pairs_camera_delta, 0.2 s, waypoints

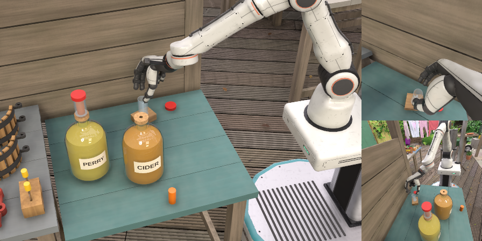R -139 -107 1819, -32 77 55, -37 -64 68, 55, tips 22 29 177, 34 105 178, 9 105 178, -14 57 93, -30 55 85. Camera 1266, 0 -75 -66

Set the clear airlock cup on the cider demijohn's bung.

position x=+0 y=+32 z=+28 rotation rx=+0.1 ry=+0.0 rz=+0.1 grip=-7 thumb thumb_x=+0 thumb_y=+5 thumb_z=+0 index index_x=+0 index_y=-4 index_z=+0 middle middle_x=+0 middle_y=-4 middle_z=+0 ring ring_x=+0 ring_y=+0 ring_z=+0 little little_x=+0 little_y=+0 little_z=+0
